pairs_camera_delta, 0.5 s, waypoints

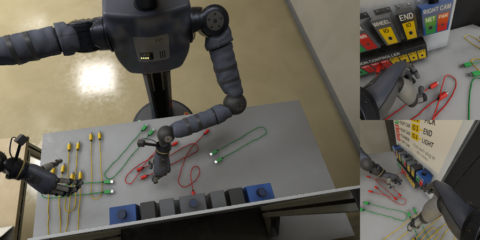R -390 185 804, 32 5 95, 73 63 -28, 96, tips 15 -12 123, 21 106 124, 4 106 125, -13 107 122, -28 104 102. L -129 236 1028, -43 43 79, -23 -90 36, 13, tips 17 -27 106, 17 -66 108, 6 -44 75, -10 -40 66, -21 -39 60. Base. Camera 1108, 1 -41 -91

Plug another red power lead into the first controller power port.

R: position x=+0 y=+0 z=+0 | L: position x=-23 y=+17 z=+33 rotation rx=-2.1 ry=+3.0 rz=+4.5 grip=-1 thumb thumb_x=+0 thumb_y=+0 thumb_z=+0 index index_x=+0 index_y=+0 index_z=+0 middle middle_x=-1 middle_y=+0 middle_z=-1 ring ring_x=+0 ring_y=+0 ring_z=+0 little little_x=+0 little_y=+0 little_z=+0 | base forward=+0 left=+0 turn_left=+0.0
